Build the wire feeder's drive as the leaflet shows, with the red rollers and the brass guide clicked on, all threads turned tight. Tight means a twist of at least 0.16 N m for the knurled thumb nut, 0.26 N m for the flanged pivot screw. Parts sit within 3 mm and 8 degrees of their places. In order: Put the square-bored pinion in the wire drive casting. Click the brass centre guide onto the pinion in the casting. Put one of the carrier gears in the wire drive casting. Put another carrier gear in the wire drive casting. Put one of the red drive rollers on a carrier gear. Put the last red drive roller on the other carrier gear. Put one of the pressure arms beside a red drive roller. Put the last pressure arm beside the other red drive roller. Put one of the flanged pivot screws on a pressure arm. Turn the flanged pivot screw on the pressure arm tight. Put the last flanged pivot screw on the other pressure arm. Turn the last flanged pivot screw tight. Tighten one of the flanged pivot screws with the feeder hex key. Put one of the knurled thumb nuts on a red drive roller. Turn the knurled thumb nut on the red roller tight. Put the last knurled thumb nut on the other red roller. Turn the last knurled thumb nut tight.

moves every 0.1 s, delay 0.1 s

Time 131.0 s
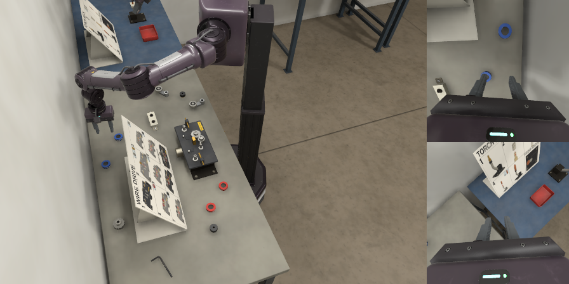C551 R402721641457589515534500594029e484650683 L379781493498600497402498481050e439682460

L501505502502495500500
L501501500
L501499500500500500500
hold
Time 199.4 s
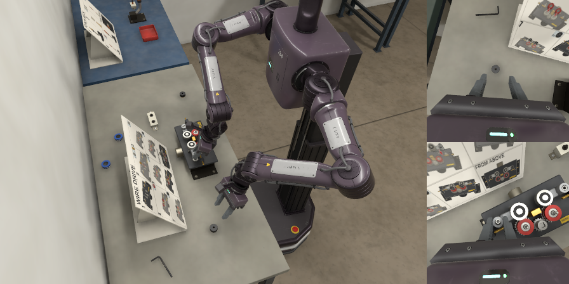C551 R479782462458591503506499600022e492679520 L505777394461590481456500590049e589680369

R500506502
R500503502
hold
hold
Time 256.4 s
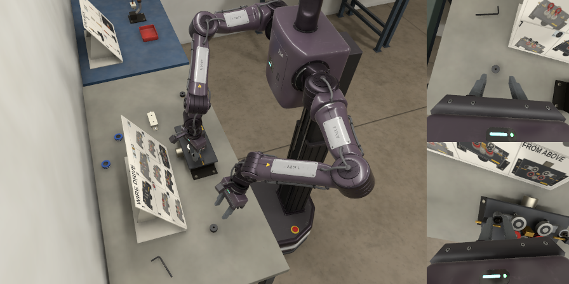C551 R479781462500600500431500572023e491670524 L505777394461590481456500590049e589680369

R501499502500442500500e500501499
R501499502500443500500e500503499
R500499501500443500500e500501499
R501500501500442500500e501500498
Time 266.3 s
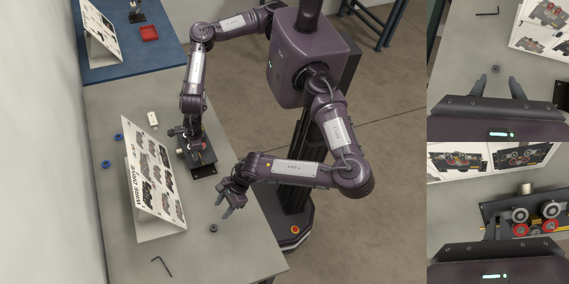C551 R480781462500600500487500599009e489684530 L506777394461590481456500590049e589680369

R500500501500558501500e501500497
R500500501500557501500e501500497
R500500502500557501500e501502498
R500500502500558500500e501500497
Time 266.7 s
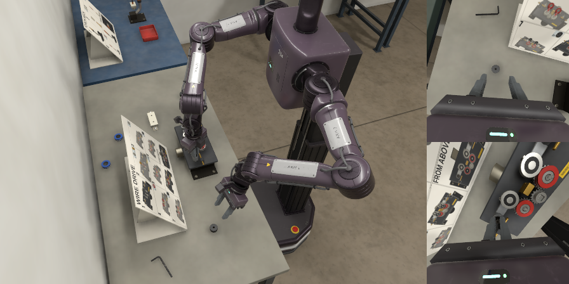C551 R480781462500600500569500573009e489684530 L505777394461590481456500590049e589680369

R500500502499558500500
R500500502500557501500
R500500502500557500500e501507499
R500500502500557500500e501501497
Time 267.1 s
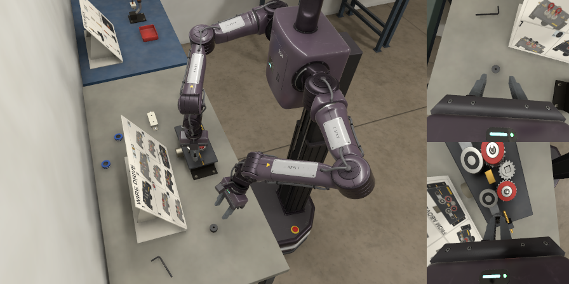C551 R479781462500600500600500493009e489687531 L506777394461590481456500590049e589680369

R500500502500557500500e501499497
R501500502500558501500
R501500502500554501513
R501500502499533500500
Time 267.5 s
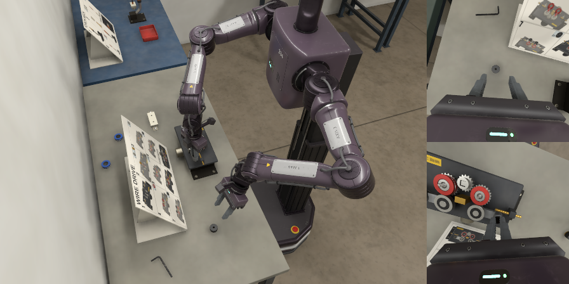C551 R479781462499600500558501419009e489689531 L505777394461590481456500590049e589680369

R501500502499511500500
hold
hold
hold
hold
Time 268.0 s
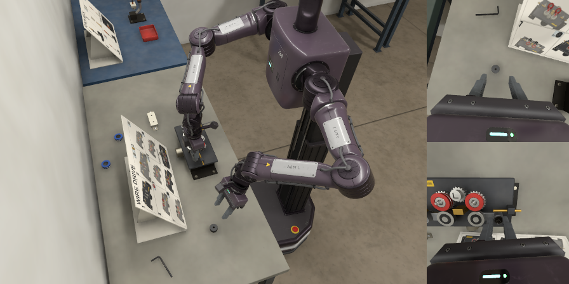C551 R479782462499600500541500409022e489691532 L505777394461590481456500590049e589680369

hold
R501499501
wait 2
R501499501500476500500e500491494
R501499501500451500500
R501499501500443500500
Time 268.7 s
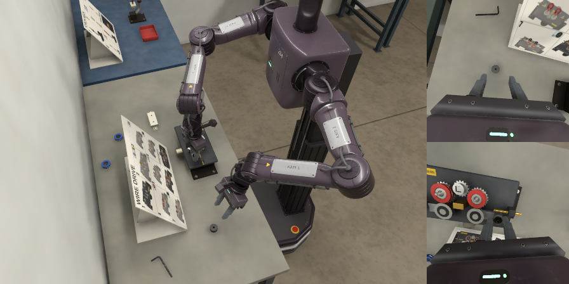C551 R479782462500600500563500423022e489690531 L505777394461590481456500590049e589680369

R501499502500443500500
R501499502500443500500e500483490
R501499501500442500500
R501499501500442500500
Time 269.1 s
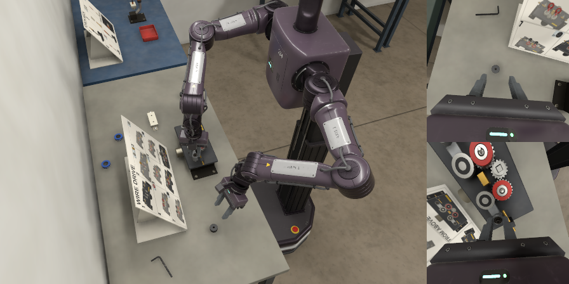C551 R479782462500600500600500500022e489683529 L505777394461590481456500590049e589680369

R501499502500443500500
R500499502500443501500e505481489
R501499501500443501500
R501499501500443500500
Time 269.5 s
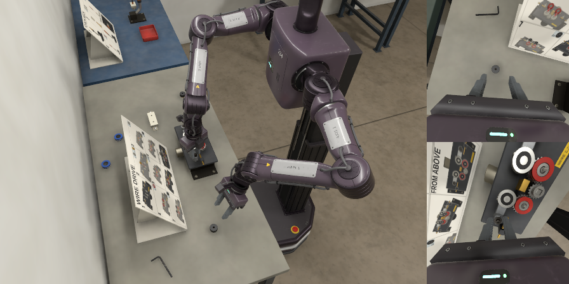C551 R479782462499600500563500578022e490675526 L505777394461590481456500590049e589680369

R501499501500443500500e503494494
R500499502500443500500e501501498
R501499502500442500500e501503498
R501499502500442500500e500501499
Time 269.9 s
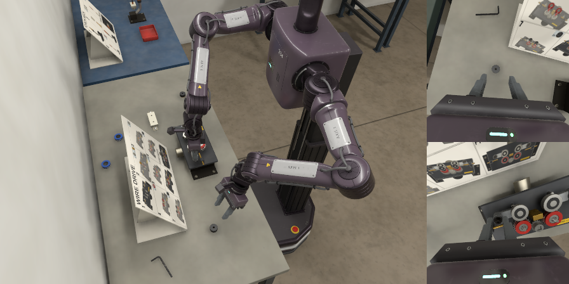C551 R479782462500600500480500598022e491671524 L506777394461590481456500590049e589680369

R501499501500443500500e500501499
R501500501500443500500e502501496
R501499501500442500500e502501496
R501498501500442500500e500501499
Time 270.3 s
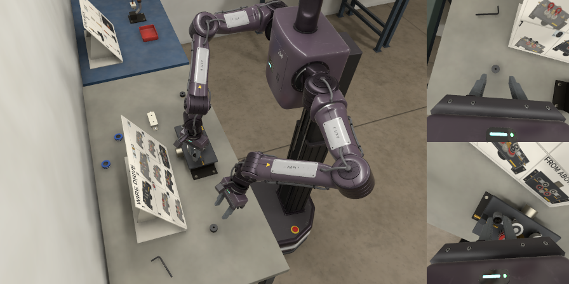C551 R479782462500600500411500546022e491671524 L505777394461590481456500590049e589680369

R501499502500443500500e500502499
R501500502500443500500e501502498
R501500501500442500500e500502499
R501499501500442500500e500503499
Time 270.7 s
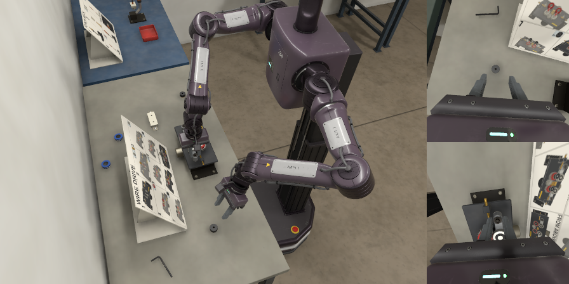C551 R479782462500600500408500461022e491670524 L505777394461590481456500590049e589680369

R500499501500443500500
R501499501500443500500
R501499501500447500478
R501499502500467500500
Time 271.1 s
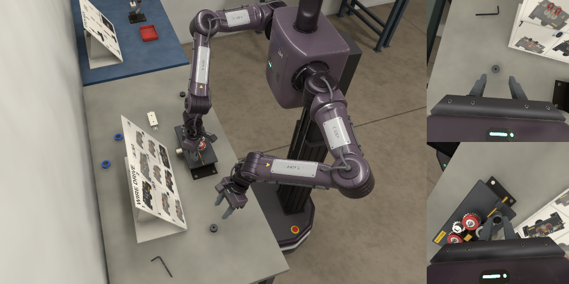C551 R479781462500600500471500404022e492667522 L505777394461590481456500590049e589679369

R501499502
R500499502500499500500
hold
hold
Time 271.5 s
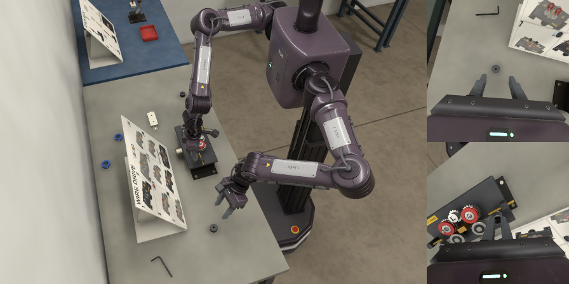C551 R479781462500600500490500400009e493665521 L505777394461590481456500590049e589679369

hold
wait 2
R501499501500525500500
R501499501500549500500
R501499501500556500500
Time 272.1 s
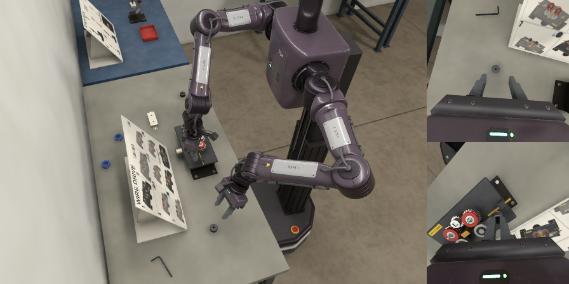C551 R479781462500600500464500407009e493666521 L505777394461590481456500590049e589679369

R501499501499557500500
R501499501499558501500
R501499501499558501500
R501499500499557500500
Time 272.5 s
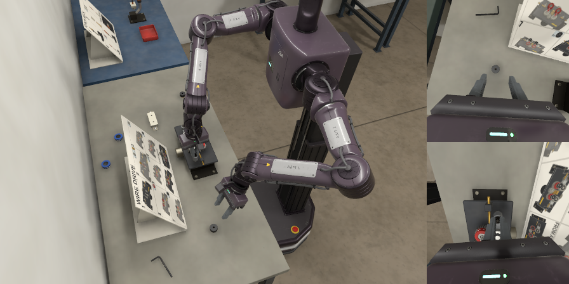C551 R479782462499600500405500468009e490674526 L505777394461590481456500590049e589679369

R501500500499557500500
R500500500500557500500
R500500500500558500500
R500500500499558501500
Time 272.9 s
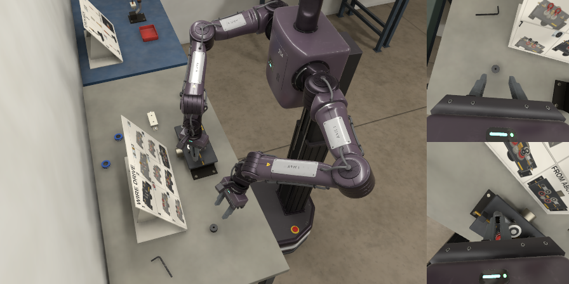C551 R480782462500600501415500553009e489682529 L506777394461590481456500590049e589679369

R500500501499557501500e500511503
R500500501499557500500
R500500501500557500500e501501497
R500500501500558501500e501496495
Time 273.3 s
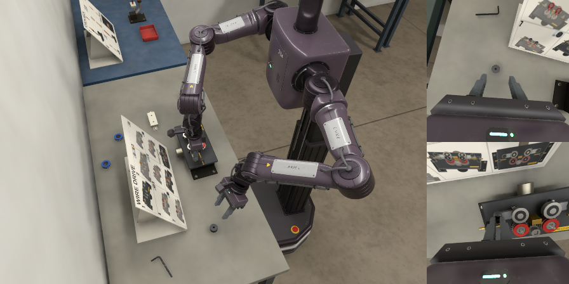C551 R480782462500600500488500599009e489688531 L506777394461590481456500590049e589680369

R500500501500558501500e501500497
R500500501500557501500e502502499
R500500502500557500500e501501498
R500500502499558500500e500500498
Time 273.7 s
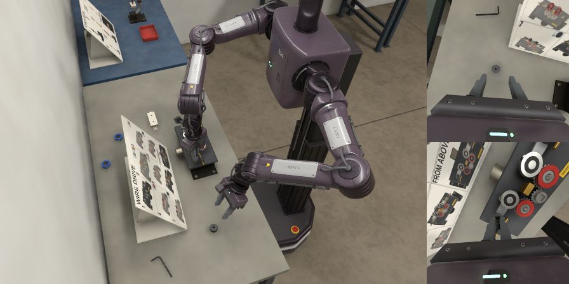C551 R480782462500600500569500572009e489688531 L505777394461590481456500590049e589679369

R500500502500557501500e501499498
R500500502500557501500e501501497
R500500502500558500500e501501498
R500500502500558500500e501499497
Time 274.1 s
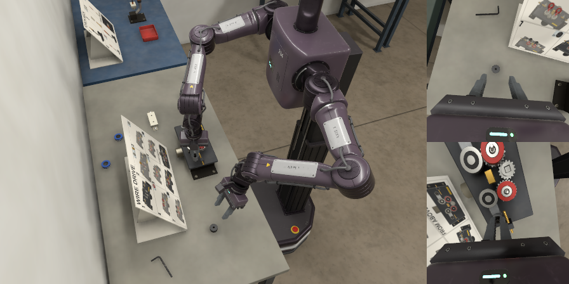C551 R479782462500600500600500492009e489688531 L506777394461590481456500590049e589679369

R500500502500557500500e501501498
R501500502500557501500e501501498
R501500502500553501513
R501500502500533500500
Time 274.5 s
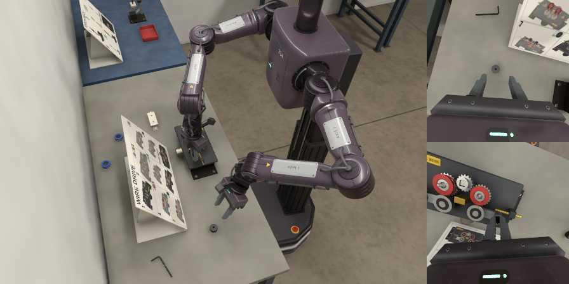C551 R479782462499600500558501418009e489688531 L505777394461590481456500590049e589680369

hold
R501500502500502500500
hold
R502499500
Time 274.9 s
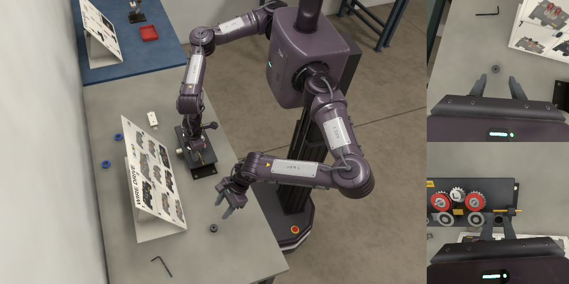C551 R479782462500600500540501409022e489690531 L505777394461590481456500590049e589680369

hold
hold
hold
hold
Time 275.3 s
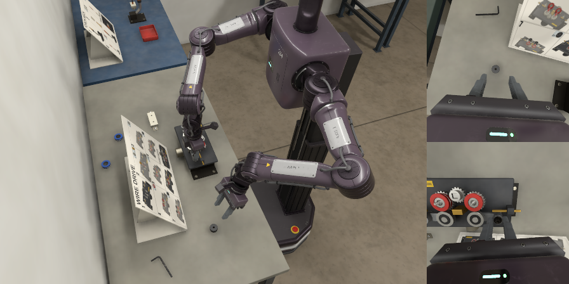C551 R479782462500600500541500409022e489690531 L505777394461590481456500590049e589680369

R501499502500475500500e500491496
R501499502500451500500
R501499501500443500500
R501500501500443500500e501483493
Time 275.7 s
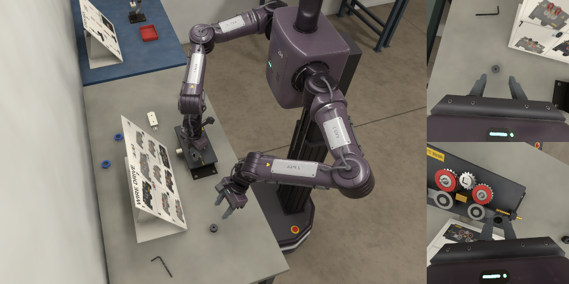C551 R479782462500600500578500438022e489687530 L505777394461590481456500590049e589680369

R501499501500443500500
R501499501500442500500
R501499502500442500500e502482491
R501499502500443500500
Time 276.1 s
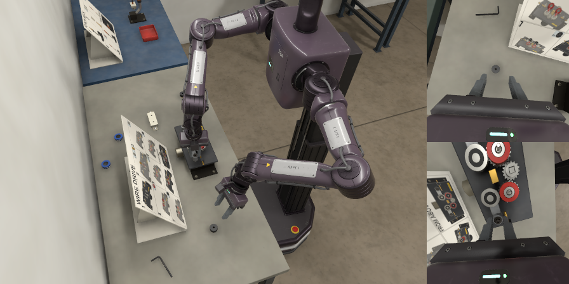C551 R479782462500600500598500522022e489679528 L506777394461590481456500590049e589680369

R501499501500443500500
R500499501500443500500
R501499501500442500500e504491492
R501499502500442500500e502498496
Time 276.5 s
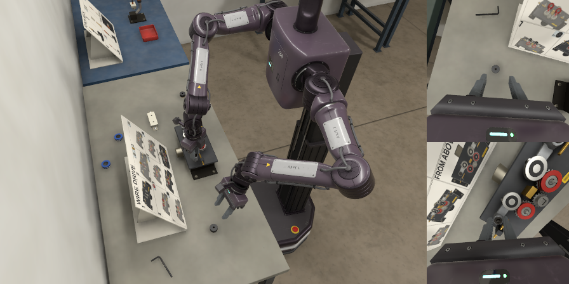C551 R479782462500600500545500589022e491672524 L505777394461590481456500590049e589680369

R501499502500443500500e501502498
R501499502500443500500e500503499
R501499501500443500500e500503499
R501500501500443500500e500503499
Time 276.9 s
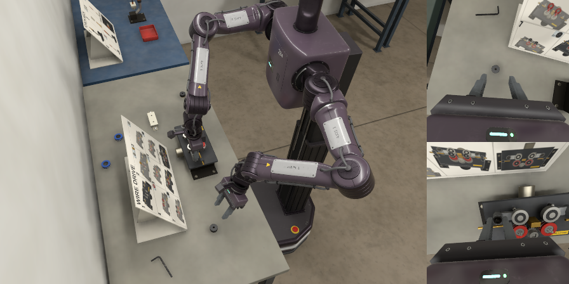C551 R479782462500600500459500591022e491671524 L505777394461590481456500590049e589680369

R501500501500442500500e500502499
R501499501500442500500e500500499
R501499502500443500500e501501498
R501499502500443500500e501501498
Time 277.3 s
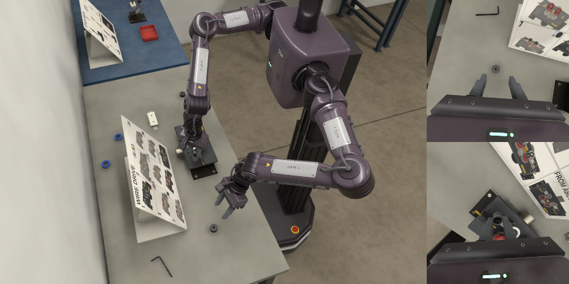C551 R479782462500600500403500526022e491671524 L505777394461590481456500590049e589679369

R500499501500443500500e500501499
R500499501500443500500e500502499
R501499501500442500500e502501496
R501499501500442500500e503498494
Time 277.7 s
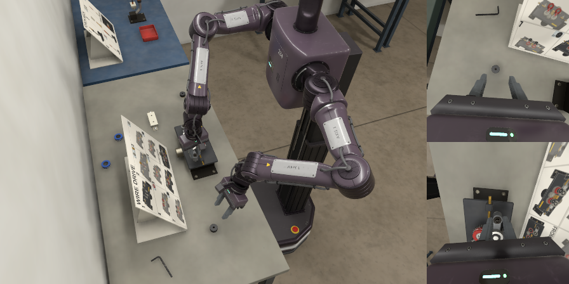C551 R479782462500600500418500442022e491671524 L505777394461590481456500590049e589680369

R501499501500443500500
R501500502500447500478
R502499502500467500500
R501499501500489500500
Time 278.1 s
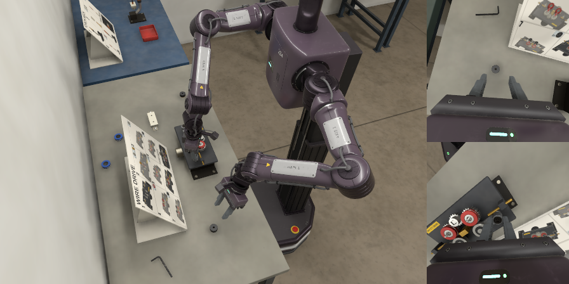C551 R479782462500600500486500401022e492667522 L505777394461590481456500590049e589680369

hold
hold
R501499502
hold
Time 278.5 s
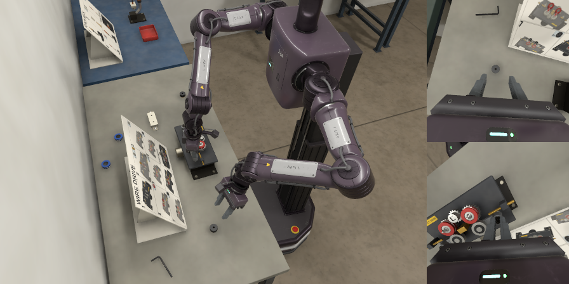C551 R479782462500600500490500401009e493666521 L505777394461590481456500590049e589680369

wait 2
R501499501500523500500
R501499501500547500500
R501499501499555500500
R501499501499555500500
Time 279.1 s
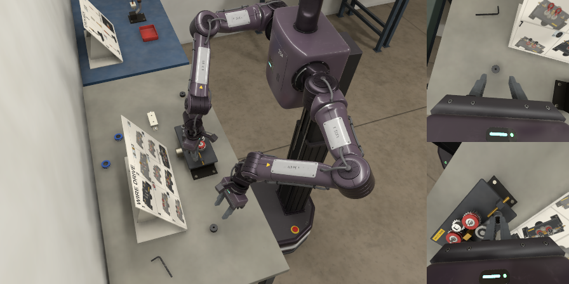C551 R479782462500600500456500410009e492669523 L505777394461590481456500590049e589680369

R501499501499555500500
R501499501500555500500
R501499500500555500500
R501499500499555500500
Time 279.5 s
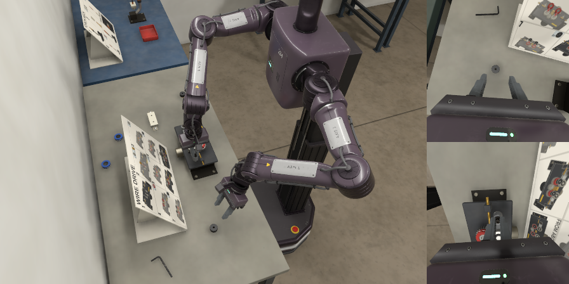C551 R479782462500600500403500474009e489677527 L505777394461590481456500590049e589680369

R500499500499554501500
R500499500499555501500
R500499500499555500500
R500499501499555500500
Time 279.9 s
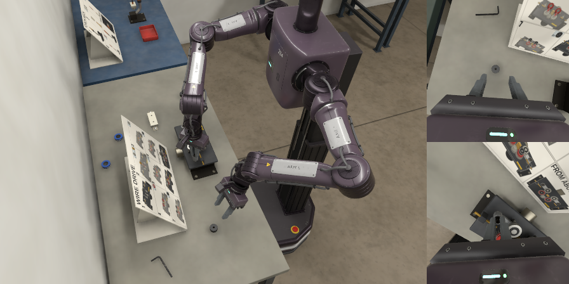C551 R480782462500600500416500555009e489684530 L506777394461590481456500590049e589680369

R500499501500555500500e501505498
R500499501500555501500e501501497
R500500501500555501500e501500497
R500500501499555501500e500497497
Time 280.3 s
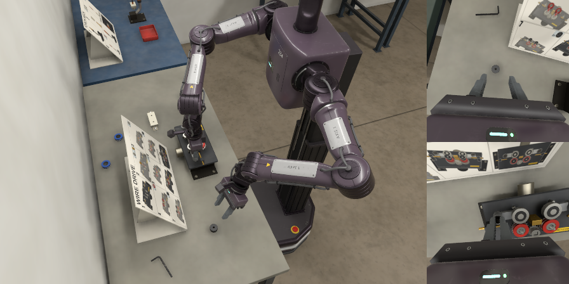C551 R480782462500600500486500599009e489688531 L506777394461590481456500590049e589680369

R500500501500555501500
R500500501500555500500e502503498
R500500502499555500500e500497498
R500500502499555500500e500499498
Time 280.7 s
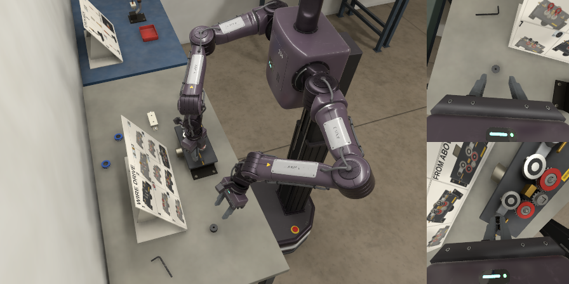C551 R480782462500600500565500576009e489689531 L505777394461590481456500590049e589680369

R500500502500555500500e501501498
R500500502500554500500e501501497
R500500502500554500500e501501497
R500500502500555500500e501500497
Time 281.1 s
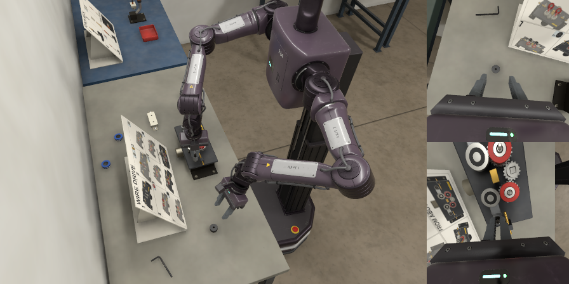C551 R479782462500600500600500503009e489688531 L506777394461590481456500590049e589680369

R501500501500556500500e501500496
R500500501500552501500e501499496
R501500502500531500500
R501500502500511500500
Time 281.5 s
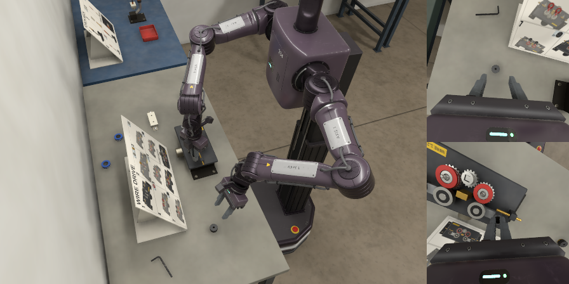C551 R479782462500600500570500428009e489688531 L505777394461590481456500590049e589680369

hold
hold
R501500502500500500513
hold
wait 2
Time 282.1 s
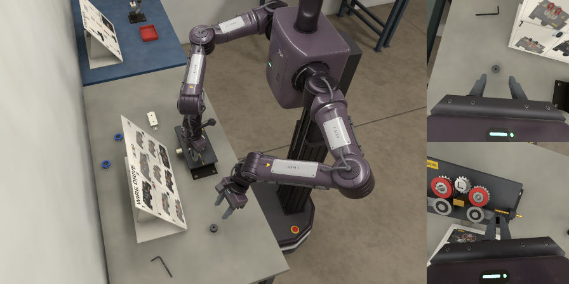C551 R479782462500600500562500422009e489688531 L505777394461590481456500590049e589680369

R501500501
hold
R502499500
R502496500
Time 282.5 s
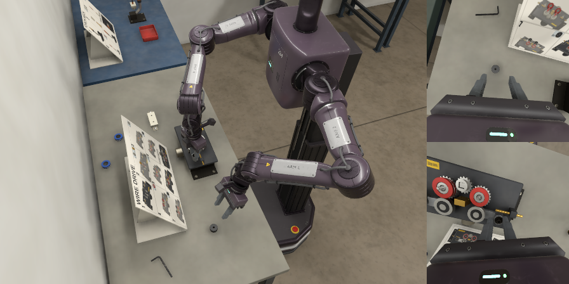C551 R479782462500600500562500422021e489688531 L505777394461590481456500590049e589680369

R501492501
R500490502e499490498
R501491502e499489496
hold
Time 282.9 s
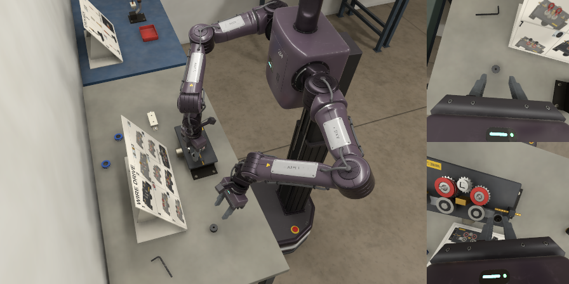C551 R479780462500600500562500422022e489686531 L505777394461590481456500590049e589680369

hold
hold
R501499501
hold
hold
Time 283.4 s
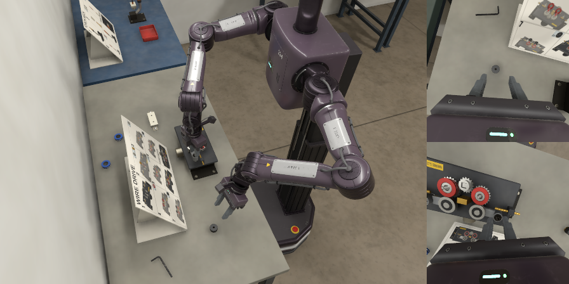C551 R479778462500600500562500422022e488684531 L505777394461590481456500590049e590680369

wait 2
R500495501
R500491501e501491499
R501490502e500489497
R502492502e500490496
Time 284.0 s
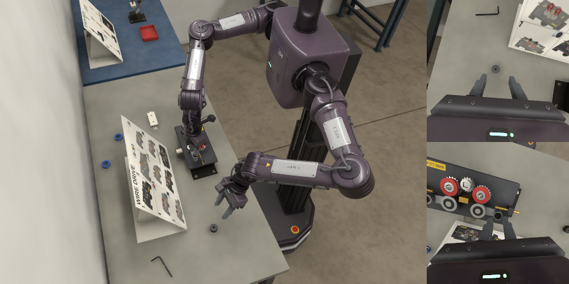C551 R479776462500600500562500422022e488683531 L505777394461590481456500590049e589680369

Re500496496
hold
hold
hold
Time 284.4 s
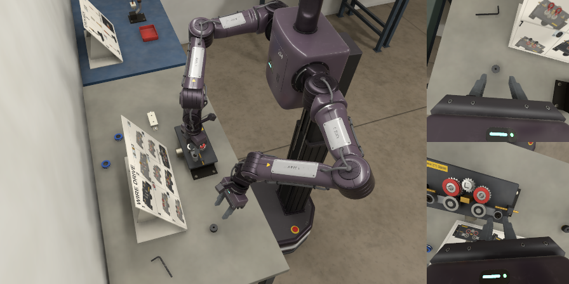C551 R480775462500600500562500422022e488680531 L505777394461590481456500590049e590680369

B501500500
B507500500
B517501500
R498500501 B528502501
B534503501
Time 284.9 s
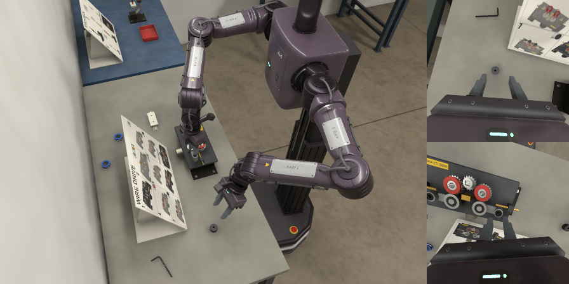C551 R477774461499600500562500422022e485680530 L503777393460590481456500590049e586680368

B535503500
B529502500
B519501500
hold
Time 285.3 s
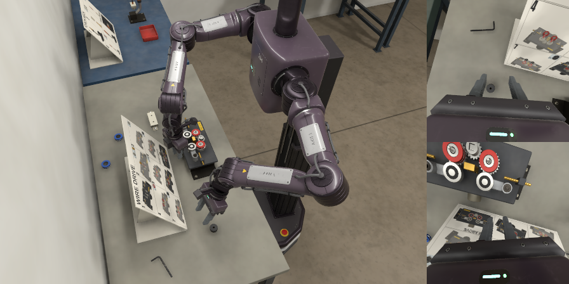C551 R460775456501600500562500422022e471680526 L487778388461590481456500590049e572680364

hold
hold
hold
hold
